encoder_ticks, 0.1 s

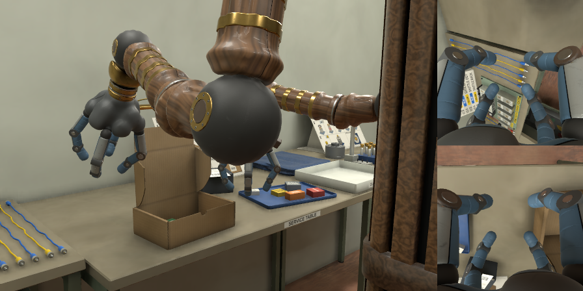R joints -4 0 -6 99 1 -99 -34, 530 -159 109, 0 1 -100, 72 69 1, 84, tips 0 -52 179, 53 0 179, 0 52 178, -52 0 178. L joints -55 -20 48 124 7 -81 62, 569 283 241, 50 3 -87, -57 -74 -35, 70, tips 0 45 179, 45 0 179, 0 -44 179, -44 0 178. Torso joints 639. Base. Camera -329 709 442, 74 -65 -17, -66 -75 0
2005,2045,1980,3177,2056,926,1663,84,0,-52,179,53,0,179,0,52,178,-52,0,178,1420,1820,2594,3458,2125,1130,2754,70,0,45,179,45,0,179,0,-44,179,-44,0,178,639,0,0,2048

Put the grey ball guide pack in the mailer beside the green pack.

2050,2062,2024,3157,2049,927,1566,84,0,-52,178,52,0,179,0,52,178,-53,-1,178,1420,1820,2594,3458,2125,1130,2754,70,0,45,179,45,0,179,0,-44,179,-45,0,178,639,0,0,2048
